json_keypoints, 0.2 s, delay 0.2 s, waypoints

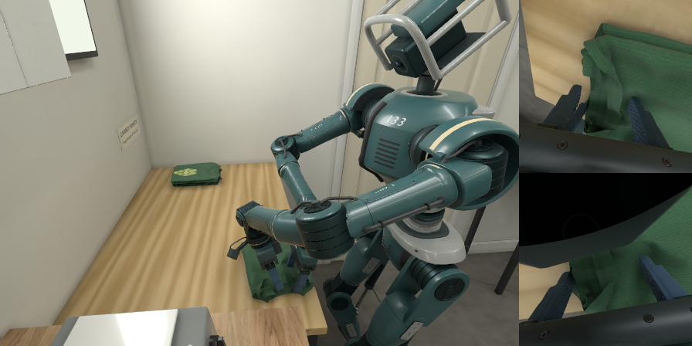R 345 74 821, 22 0 -98, 5 -100 1, 85. L 401 94 833, -33 22 -92, 8 -96 -26, 61. Base. Camera 483 679 1458, -6 -90 -44, -100 7 -2
{"right": {"points": [318.6, 74.6, 938.4, 342.4, 126.7, 820.7, 348.0, 22.1, 822.1]}, "left": {"points": [440.1, 67.1, 943.1, 404.1, 54.5, 822.4, 398.0, 132.5, 843.2]}, "base": [0.0, 0.0, 0.000]}

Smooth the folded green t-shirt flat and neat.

{"right": {"points": [318.0, 73.7, 937.0, 342.4, 126.5, 819.8, 347.9, 21.9, 820.6]}, "left": {"points": [441.9, 73.1, 942.5, 406.3, 59.0, 821.8, 399.9, 137.2, 841.6]}, "base": [-0.4, 0.1, 0.000]}
